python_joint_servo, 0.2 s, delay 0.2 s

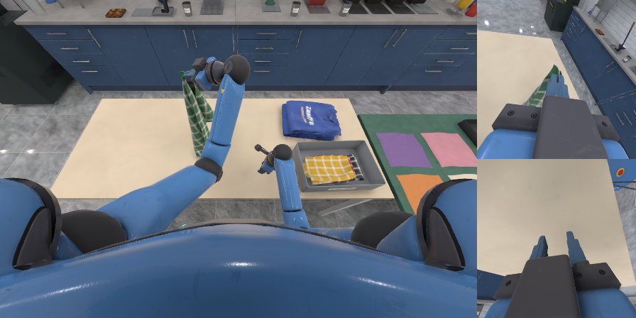R joints -8 -3 111 10 -96 128, 447 -127 102, 17 20 -96, -88 47 -5, 40. L joints -25 39 101 -70 -105 53, 627 180 495, 47 78 -41, 88 -43 20, 2. Torso joints 756. Base. Head 0 62. Camera 95 0 863, 47 0 -88, 0 -100 0
right.servo_j([-0.132, -0.051, 1.931, 0.180, -1.680, 2.229])
right.gripper.move(0.040)
left.servo_j([-0.444, 0.688, 1.769, -1.224, -1.829, 0.924])
left.gripper.move(0.002)
torso.move(0.756)
base.move(0.000, 0.000, 0.000)
head.move(0.002, 1.083)

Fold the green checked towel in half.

left.servo_j([-0.288, 0.636, 1.753, -0.906, -1.709, 1.030])
left.gripper.move(0.000)
